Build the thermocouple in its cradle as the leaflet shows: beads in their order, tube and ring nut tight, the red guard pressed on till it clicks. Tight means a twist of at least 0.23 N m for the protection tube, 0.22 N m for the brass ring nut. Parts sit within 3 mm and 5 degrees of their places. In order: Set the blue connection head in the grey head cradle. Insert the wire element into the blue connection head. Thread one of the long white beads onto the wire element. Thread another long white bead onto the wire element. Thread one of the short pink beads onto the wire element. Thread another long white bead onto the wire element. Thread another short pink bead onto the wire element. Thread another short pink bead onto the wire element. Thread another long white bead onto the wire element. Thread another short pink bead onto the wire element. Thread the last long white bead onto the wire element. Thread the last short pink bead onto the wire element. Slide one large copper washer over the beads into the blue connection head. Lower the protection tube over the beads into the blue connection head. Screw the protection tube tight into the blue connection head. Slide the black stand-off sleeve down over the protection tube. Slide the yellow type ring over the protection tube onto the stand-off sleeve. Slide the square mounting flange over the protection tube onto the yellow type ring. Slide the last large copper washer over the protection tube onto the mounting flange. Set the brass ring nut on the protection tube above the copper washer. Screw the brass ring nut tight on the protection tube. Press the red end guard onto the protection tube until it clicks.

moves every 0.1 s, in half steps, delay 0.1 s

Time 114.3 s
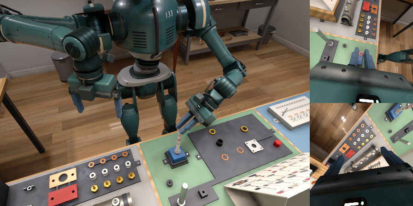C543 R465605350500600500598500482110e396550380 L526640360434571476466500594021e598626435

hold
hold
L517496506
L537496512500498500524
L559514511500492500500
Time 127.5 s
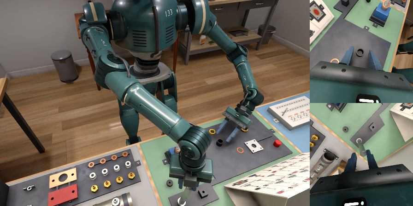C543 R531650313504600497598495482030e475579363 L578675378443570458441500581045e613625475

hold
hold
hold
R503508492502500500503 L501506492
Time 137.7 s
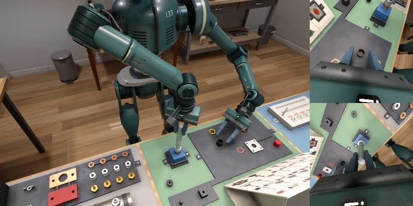C543 R528644362500600502410499544020e465548365 L578676378443571458441500581045e613625475

R496504504504594504500
R495502506504572504500
R495502506504542504500
hold
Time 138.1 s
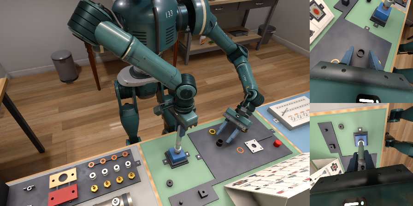C543 R528644362502600503458498591020e466545367 L578676378443571458441500581045e613625475

hold
R500498500500500500500
hold
hold
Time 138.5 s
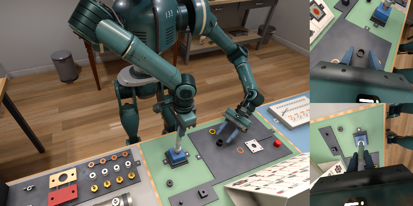C543 R528644362502600502464499593020e467545367 L578676378443571458441500581045e613625475

hold
R498500504504474504510
R495504506503446506509
R495504506502420504500
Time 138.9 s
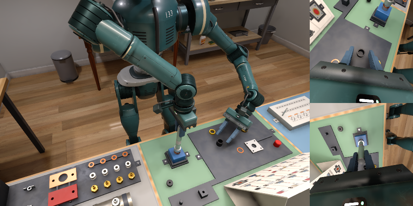C543 R528644362501600503457498590022e467546367 L578676378443571458441500581045e613625475

R498502502500404502500
R498500500500396502500
R498500498500394502500
R500500498502396500500
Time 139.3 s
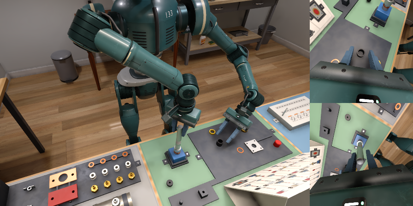C543 R527644362497600502410496543029e465550365 L578676378443571458441500581045e613625475

R500500500502396500500
R500500500500394502500
R500500498500394502500
R500502498500394502500
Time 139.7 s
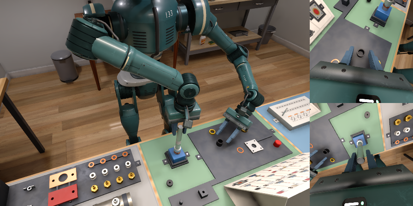C543 R527644362496600500406496467029e463554363 L578676378443571458441500581045e613625475

R500502500500396500500
R500500500500396500500e492504497
R500500500500394502500
R502500498500394502500
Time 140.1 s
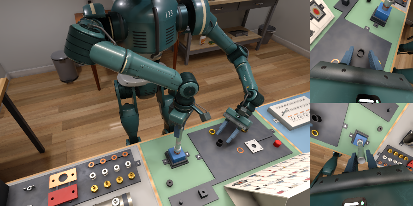C543 R527644362498600497456496410029e461557361 L578676378443571458441500581045e613625475

R502500500502394502500
R500500500502394502500
R500500500500396500500
R500500500500396500500
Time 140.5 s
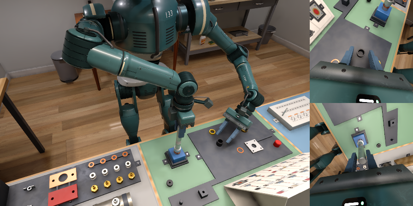C543 R527644362500600496534497406029e459559360 L578676378443571458441500581045e613625475

R502500500500394502500
R500502500500394502500e492508497
R500500500502394502500
R500500502502396502500
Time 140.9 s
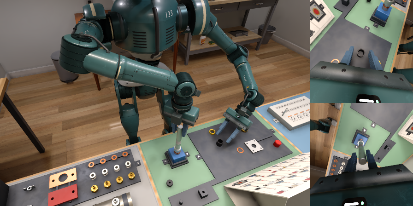C543 R528644362503600497591496458029e456562359 L578676378443571458441500581045e613625475

R500500502500394502500
R500500500500394500500
R500500500500394500500
R500502500500394502500
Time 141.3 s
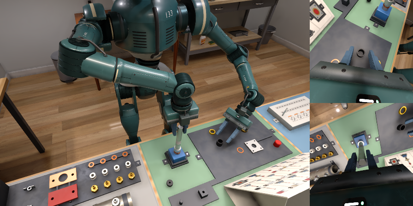C543 R528644362504600500594496534029e455565359 L578676378443571458441500581045e613625475

R500500502500398502500e504504500
R500500502500412502500
R500500500500432502500
R500500500500462500500
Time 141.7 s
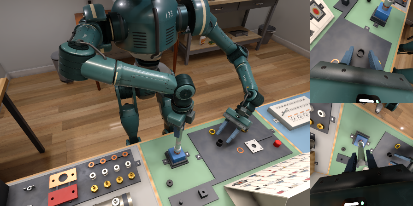C543 R528644362503600502546496589029e455567358 L578676378443571458441500581045e613625475

hold
R500500500500498500500
R500500500500500500483
hold
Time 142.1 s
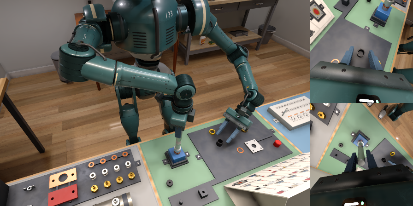C543 R528644362502600503530496595029e455567358 L578676378443571458441500581045e613625475

hold
hold
R502500504502504500500
R502500502504526500500
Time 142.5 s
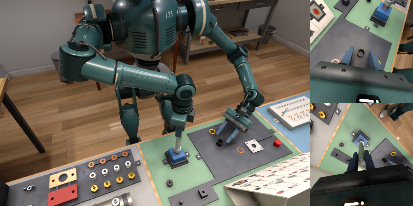C543 R527644362502600502531498595020e455567358 L578676378443571458441500581045e613625475

R500500502504554498500
R500500502502582498500
R502500502502600496500e500486502
R502500500502608496500
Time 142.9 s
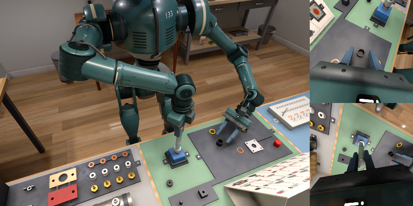C543 R527644362503600501563498578020e455566358 L578676378443571458441500581045e613625475

R502500500500608496500
R502500498500608496500
R502500498498610496500
R500500498498610496500e506486503
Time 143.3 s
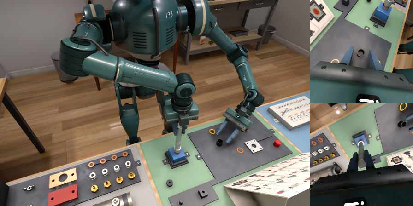C543 R528644362503600499600498508020e456564359 L578676378443571458441500581045e613625475

R500500498498610496500
R500500498498608496500
R500500498496610498500
R500500496496608498500e511484505
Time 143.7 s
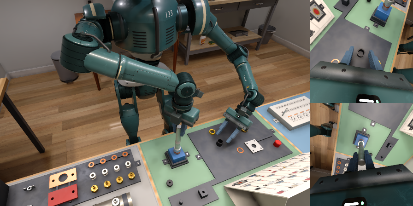C543 R527644362501600498574498433020e458561360 L578676378443571458441500581045e613625475

R498500496496608498500
R498502496496610498500
R498502496494610499500e515482508
R498502496494610501500
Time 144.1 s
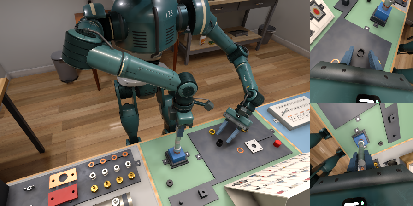C543 R528644362499600499502499400020e459559360 L578676378443571458441500581045e613625475

R496502498496610502500
R494500497496608502500
R494500497496610504500e515478510
R494500497498610504500
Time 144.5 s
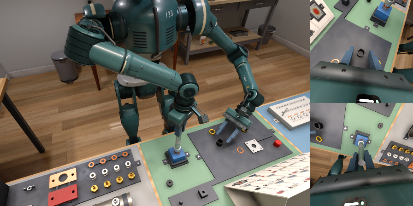C543 R528644362499600500429499430020e461557361 L578676378443571458441500581045e613625475

R494500499497610506500
R494500499497608506500
R494500501499610506500e519478512
R494500501499608506500
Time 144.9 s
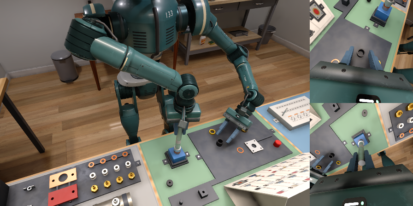C543 R528644362499600502400499504020e463553363 L578676378443571458441500581045e613625475

R496500504501608506500
R496500504501608506500
R496500504502606504500
R495500506502592504500
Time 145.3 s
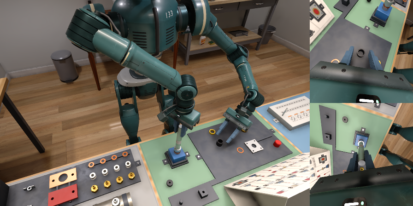C543 R528645362501600503434498575020e465549365 L578676378443571458441500581045e613625475

R495500506504570504500
R497500506504540502500
hold
hold
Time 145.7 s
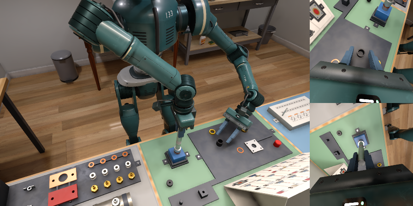C543 R528645362502600502480498598020e467545367 L578676378443571458441500581045e613625475

hold
R497500506504472504510
R495500506504442504509
R498500502504416504500
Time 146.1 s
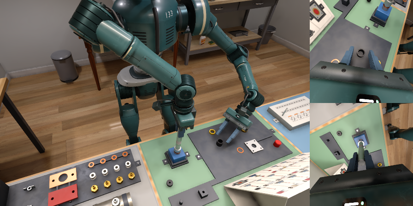C543 R528645362501600502474498597024e467546367 L578676378443571458441500581045e613625475

R498500500502400502500
R500500500502392502500
R500500500502390502500
R498500500500392502500
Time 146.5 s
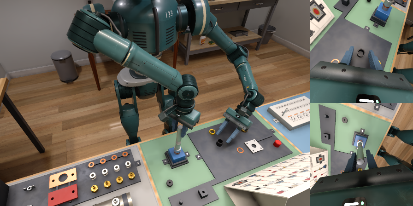C543 R527645362498600503418496557029e465551364 L578676378443571458441500581045e613625475

R498500500500392500500
R500500500500390500500e494510495
R500500498500390502500
R500500498500392502500
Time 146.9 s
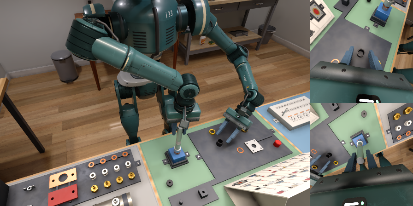C543 R527645362496600500402497479029e463554363 L578676378443571458441500581045e613625475

R500502500500392502500
R500500500500392502500
R500500498502390502500
R502500498502392500500
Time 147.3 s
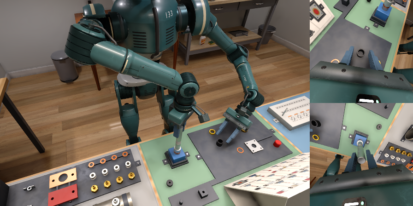C543 R527645362497600497448496414029e462557361 L578676378443571458441500581045e613625475

R502500500500392500500e490504497
R500500500500390502500
R500500500500390502500
R502502500500390502500
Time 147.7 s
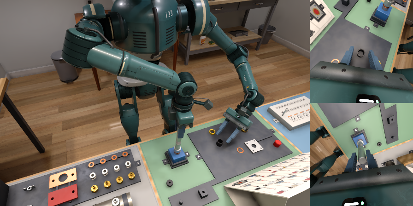C543 R527644362500600496527496404029e459559360 L578676378443571458441500581045e613625475

R502500500500390502500 L500500500
R500500500502392502500
R500500502502392502500
R500500500500390500500
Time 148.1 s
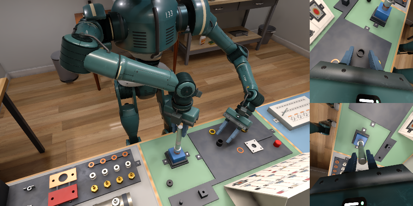C543 R528645362502600497588497453029e457562359 L578676378443571458441500581045e613625475

R500502502500390500500e494508497
R500500502500390502500
R500500500500392502500
R500500500502392502500
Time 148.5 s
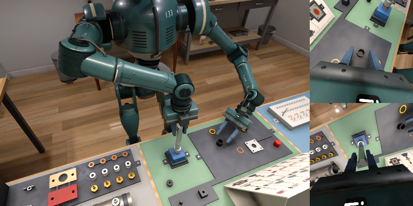C543 R528645362504600500594496533029e455565359 L578676378443571458441500581045e613625475

R500500500502392502500
R500500502500408502500
R500502502500430500500
R500500502500460500500
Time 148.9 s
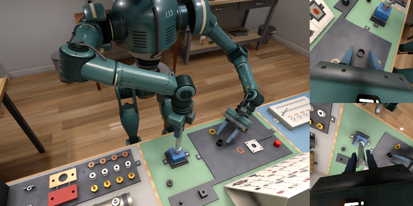C543 R528645362502600503546496589029e455568358 L578676378443571458441500581045e613625475

hold
hold
R500500500500500500481
hold
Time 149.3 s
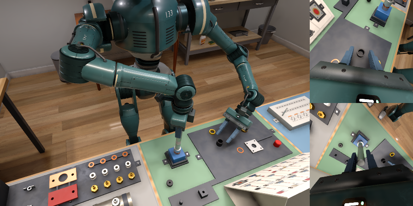C543 R528645363502600503529496596029e455568358 L578676378443571458441500581045e613625475

hold
hold
R502500504502504500500
R502500502502528498500e502496500
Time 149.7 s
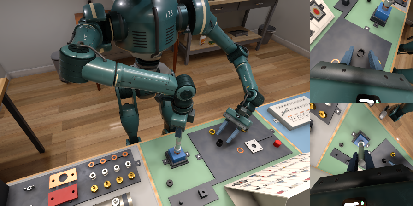C543 R527645362502600502529498596020e455568358 L578676378443571458441500581045e613625475

R502500502502556498500
R502500502502582496500
R502500500502598496500e496490502
R502500500500606496500
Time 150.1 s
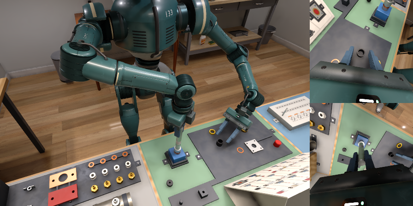C543 R527645362502600501562498578019e455567358 L578676378443571458441500581045e613624475

R502500500498608496500
R502500498498610496500
R500500496498610496500e502486502
R500500496498610496500
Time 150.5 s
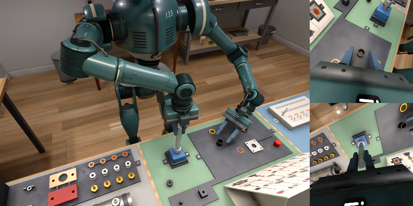C543 R528645362502600500599498510019e456565359 L578676378443571458441500581045e613625475

R500500496496610496500
R500500496496608498500e509482505
R500500496496608498500
R498500496494610499500
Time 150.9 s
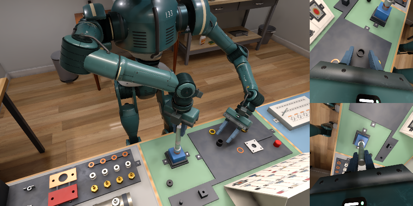C543 R528645362502600499575498434019e457562360 L578676378443571458441500581045e613625475

R498500496494610499500
R496500496494610499500e513484506
R496500496496610500500
R496500496496610502500
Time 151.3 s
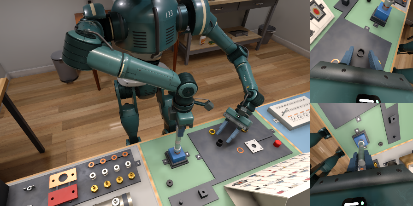C543 R528645363500600498504498400019e459560360 L578676378443571458441500581045e613625475

R496502496496608504500e517484508
R494500497496610504500
R494500497496610504500
R494500499498610504500e517480510
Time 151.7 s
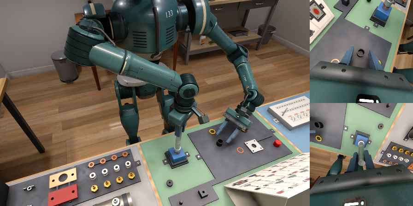C543 R528645362499600500430499429019e461557361 L578676378443571458441500581045e613625475

R494500499497608506500
R494500501499608506500
R494500501499610506500
R494500503501610506500
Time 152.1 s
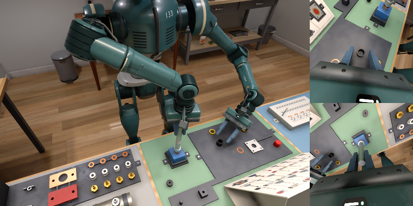C543 R528645362500600502400499502019e462554363 L578676378443571458441500581045e613625475

R496500504501608506500e519478512
R496500504502608504500
R495500506504606504500
R495500506504592504500
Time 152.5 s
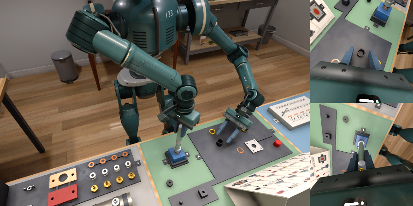C543 R528645362501600502433499574019e465549365 L578676378443571458441500581045e613625475

R497500506504570504500
R497500506504540502500
hold
hold
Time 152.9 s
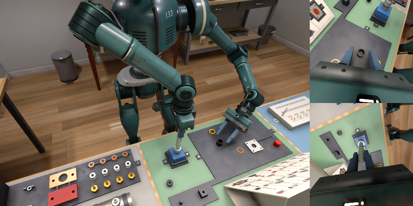C543 R528645362502600502479498598019e467546366 L578676378443571458441500581045e613625475

R497498506504472504510
R497498506504442504509
R498500504504416504500
R498502502502400502500
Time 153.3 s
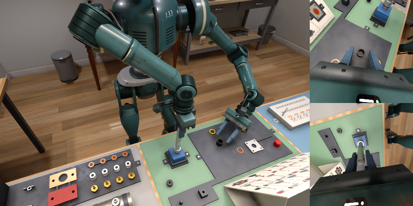C543 R528645362500600503460498592029e466547366 L578676378443571458441500581045e613625475

R498502500502392502500
R498500500502390502500
R500500500500390502500
R500500500500392502500
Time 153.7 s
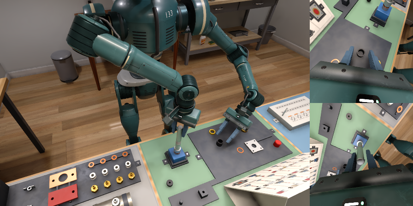C543 R527645362497600503407496538028e464553363 L578676378443571458441500581045e613625475

R500500500500392502500
R500500500500392502500e494506497
R500500498500390500500
R500500498500390500500
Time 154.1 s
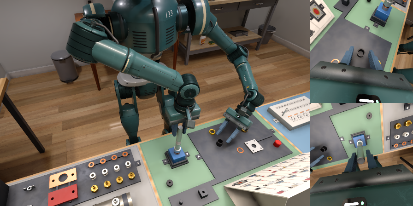C543 R527645362496600499409496459028e463556362 L578676378443571458441500581045e613625475

R500500498502392502500
R500500500502392502500
R502500500500390502500
R500500500500390502500
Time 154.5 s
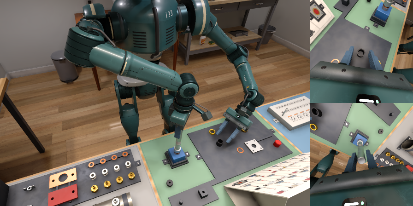C543 R527645362498600497468497405028e461559361 L578676378443571458441500581045e613625475

R500500500500392502500e490506497
R500500498500392500500
R502500500502390500500
R502500500502390502500
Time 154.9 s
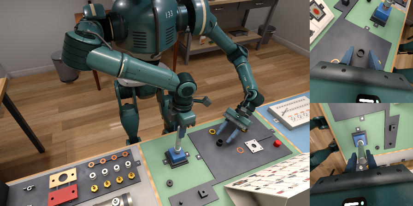C543 R527645362501600496547496412028e458561360 L578676378443571458441500581045e613625475

R500502500500392502500
R502500502500392502500e492508497
R500500502500390502500
R500500500500390502500
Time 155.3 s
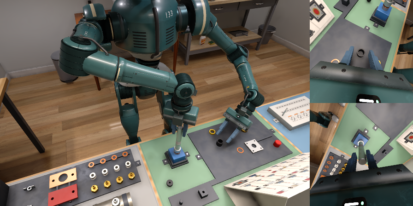C543 R528645362503600498596496474028e456564359 L578676378443571458441500581045e613625475

R500502500502392500500
R500500500502392502500
R500500502500390502500e500504500
R500500502500394500500
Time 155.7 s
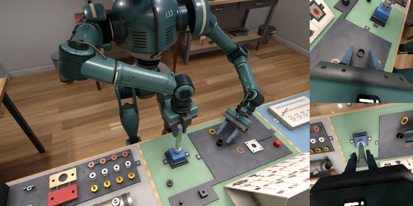C543 R528645362504600501586496552028e455567358 L578676378443571458441500581045e613625475

R500500502500410500500
R500500500500430502500
R500500500500460502500
R500500500500486500500
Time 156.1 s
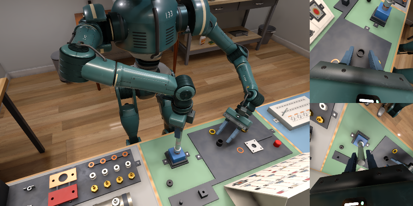C543 R528645362502600503534496594028e455568358 L578676378443571458441500581045e613625475

hold
R500500500500500500481
hold
hold
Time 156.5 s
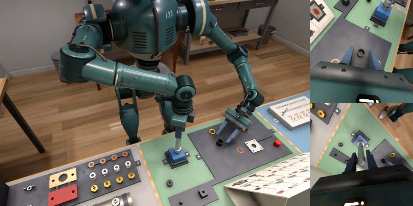C543 R528645362502600503528496596024e455568358 L578676378443571458441500581045e613625475

hold
R500500504502504498500
R500500504502528498500
R502500502504556498500
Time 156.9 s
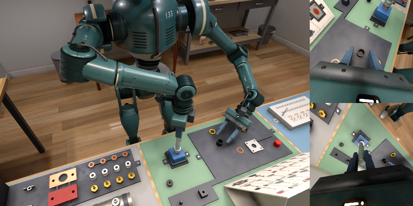C543 R527645362502600502529498596020e455568358 L578676378443571458441500581045e613625475

R502500502502580498500
R502500502502598496500e500486502
R502500500502608496500
R502500500500610496500
